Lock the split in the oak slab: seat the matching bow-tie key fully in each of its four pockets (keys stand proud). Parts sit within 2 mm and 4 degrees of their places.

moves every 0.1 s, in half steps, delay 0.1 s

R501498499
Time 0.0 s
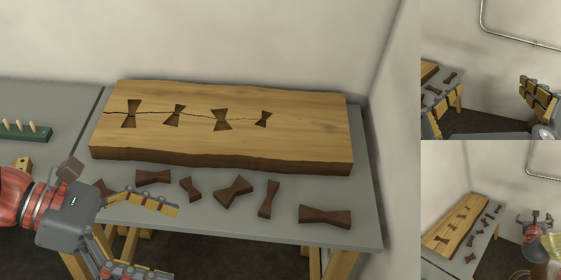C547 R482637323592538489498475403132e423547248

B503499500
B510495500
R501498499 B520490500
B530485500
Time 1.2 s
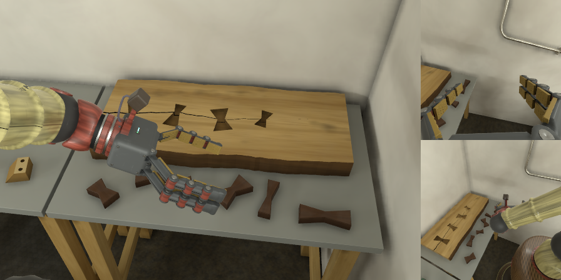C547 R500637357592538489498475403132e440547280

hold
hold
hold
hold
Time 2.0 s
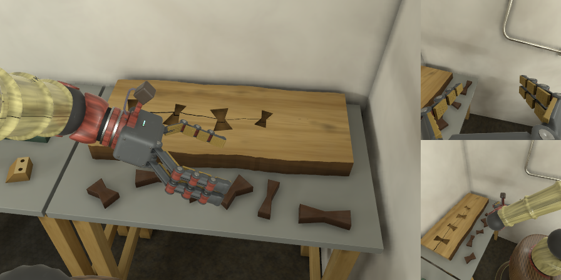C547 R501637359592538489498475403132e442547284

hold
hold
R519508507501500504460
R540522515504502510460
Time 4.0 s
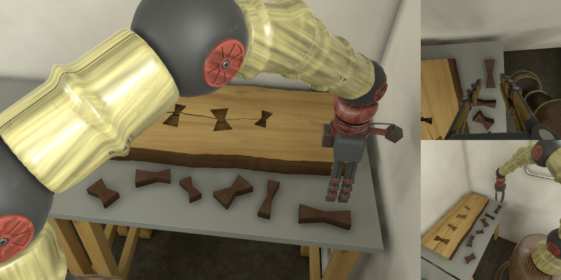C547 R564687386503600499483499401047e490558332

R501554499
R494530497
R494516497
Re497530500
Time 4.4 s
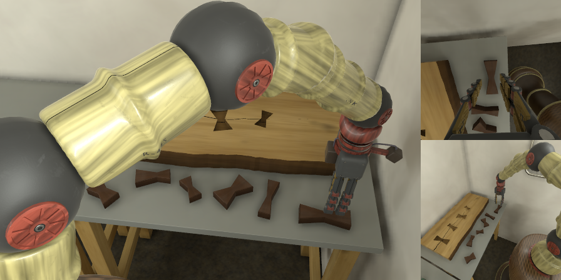C547 R565698387500600500482500402047e498566336

R500500500
hold
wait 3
R496494496
R496492496
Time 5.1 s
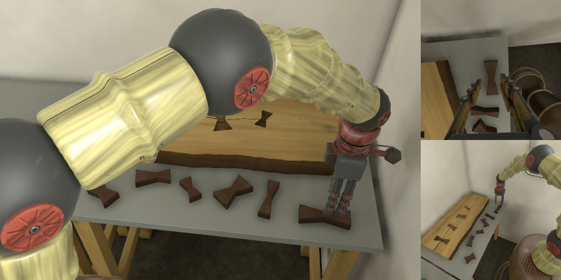C547 R565699387500600500482500402047e497568336

hold
hold
hold
R489518499
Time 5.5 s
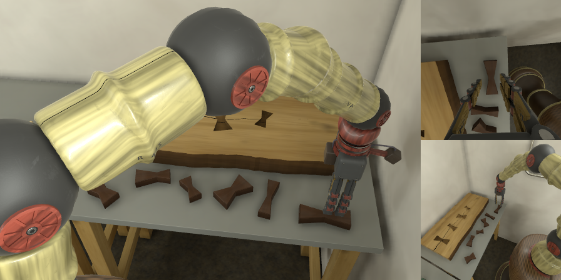C547 R565699387500600500482500402047e497568335

R480540499
R480558496
R492556497500500500460
R497542497500500500460
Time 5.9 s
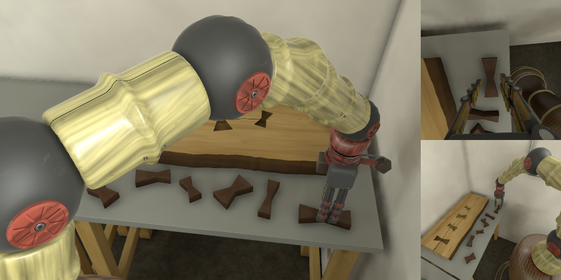C547 R562708387500600500482500402047e498571337

R499524499500500500460
hold
hold
R497494497501500499460
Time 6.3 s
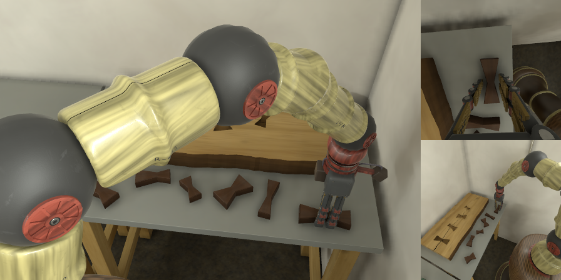C547 R563713387500600499482499402037e500575339

hold
Re497518500
R499498499
hold
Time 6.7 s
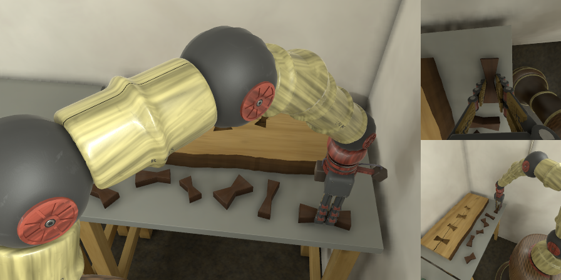C547 R562713387500600500482500402024e500575338

hold
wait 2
R499474499
R499446499
R497408503500502500500e478462485
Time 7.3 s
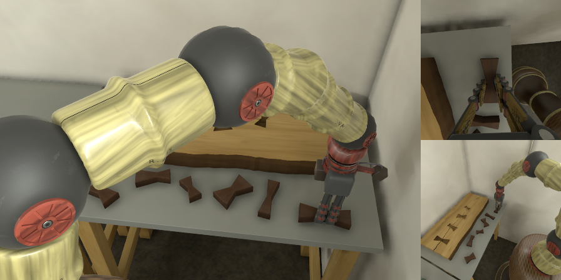C547 R563710387500600500482500402024e499574338

R486392505499506501500e468456483
R458396528500512500500
R427418550500520500500
R402452567499526501500
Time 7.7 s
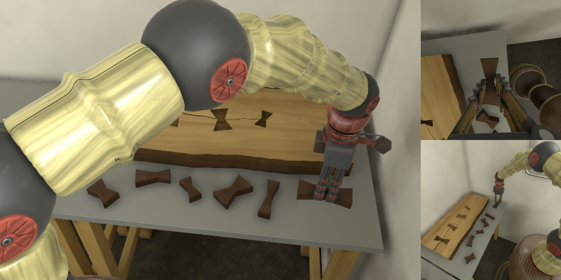C547 R557691390501600500476501403024e491564334

R392474574500528503500
R387490575500532503500
R389494574501536501500
R387496572501538501500
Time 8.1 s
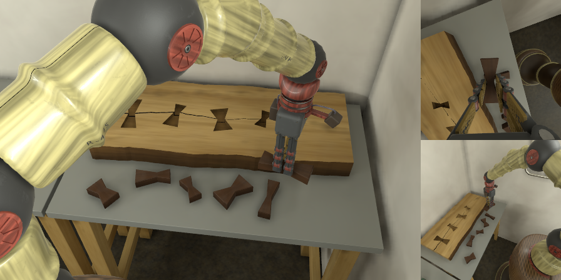C547 R535686406500600499456499410024e480559338

R389496574501540501500
R389496574501542501500
R389498574501542501500
R390496575501542501500
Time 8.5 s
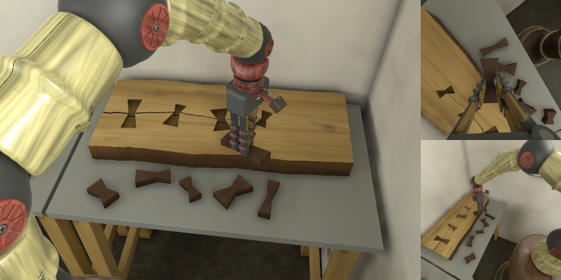C547 R513686421500600499432500427024e471559344

R390496575501544501500
R389496577503544500500
R387498575501544501500
R387496575501542501500
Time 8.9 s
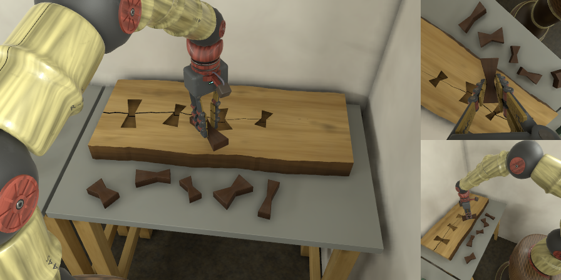C547 R490686437500600500413500451024e463560352

R389498574501540501500
R390498575503538500500
R390498575501536501500
R389498577501534501500
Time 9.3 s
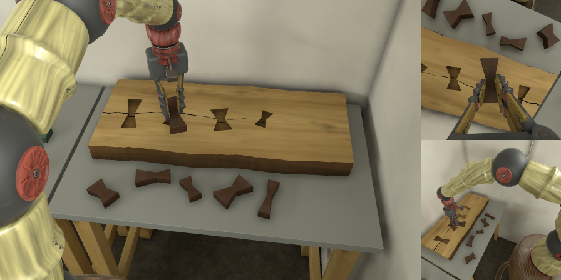C547 R467686453501600500403500477024e454564362

R390502575501530501500
R396506570501524501500
R408510562501518501500
R431514546503512500500
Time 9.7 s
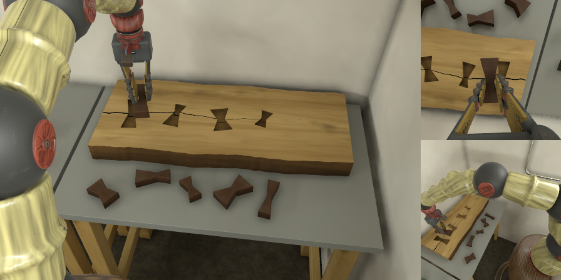C547 R445687469500600499400500497024e444571373

R455516530503508500500
R478514514
R493508504
R501504499
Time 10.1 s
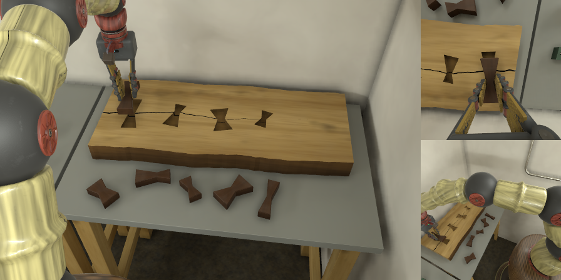C547 R436691475501600500400501502024e439577378

hold
hold
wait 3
R506496497
Re504524502
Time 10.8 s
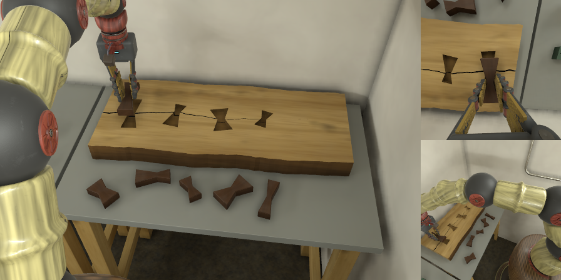C547 R436692475500600500400500502024e439578379

R504496496
hold
hold
hold
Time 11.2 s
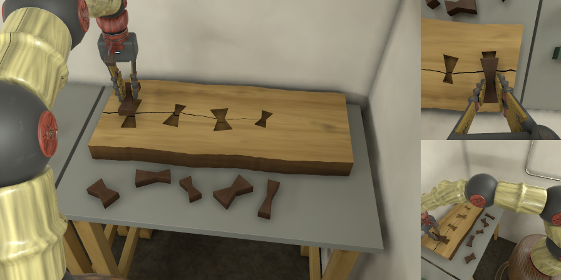C547 R437691475500600500400500502024e439578378

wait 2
R503500489
R505508479
R505514476
R504514480
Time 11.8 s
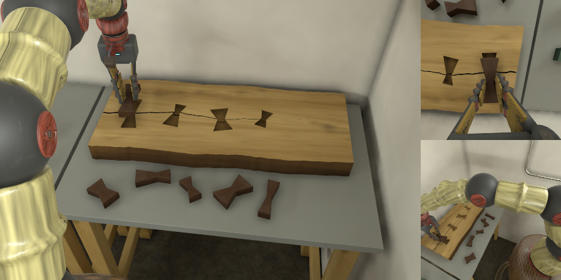C547 R437693473500600500400500502024e439578377

R502514487
R502518490499500501500
R502518496
R501514499
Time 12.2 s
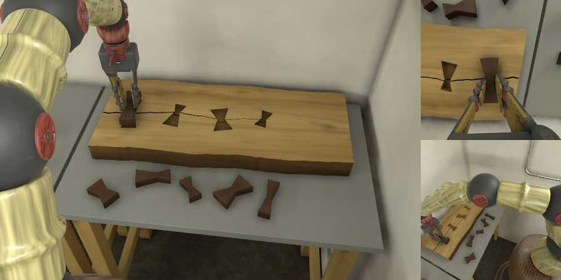C547 R437697470500600500400500502024e439578377

R501512499
R502514496
R502516496
R500514497
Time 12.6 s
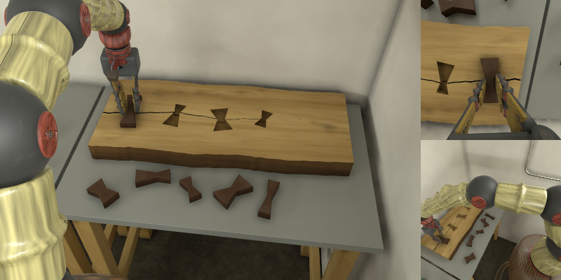C547 R437701470500600500400500502024e440580378

hold
R500506497
Re500520503
hold
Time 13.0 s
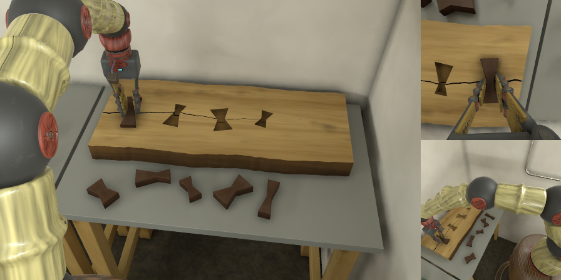C547 R437702470500600500400500502024e439581378

hold
R501500499500500500510
R501496499500500500509
hold
